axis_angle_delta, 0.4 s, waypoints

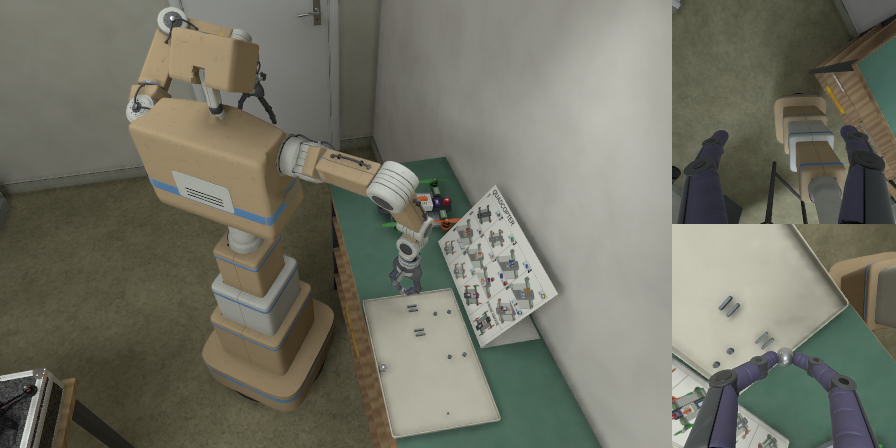R -9 -587 100, 0 0 -100, 21 98 0, 14, tips 0 -15 146, 0 16 146. L 383 144 280, 0 0 -100, 0 -100 0, 126, tips 0 75 146, 0 -74 147. Base. Camera -794 -727 1293, 60 28 -75, 41 -91 -1

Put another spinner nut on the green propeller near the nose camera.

right position: 0.0 0.0 0.0; rotation: 0.77 -0.60 0.23 0.1; gripper: 0.0; thumb: 0.0 0.8 -0.3; index: 0.0 -1.2 -0.5
left position: -0.1 0.0 0.0
base: 0.2 -0.1 0.9
